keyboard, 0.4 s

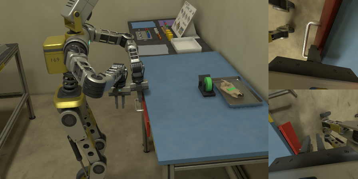R -120 783 1406, -4 100 4, -100 -4 -7, 20. L -15 873 1628, 6 100 -5, 100 -5 7, 0. Base. Camera 1713, -3 44 90, 100 6 0

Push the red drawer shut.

R> z5 L> a2 r6
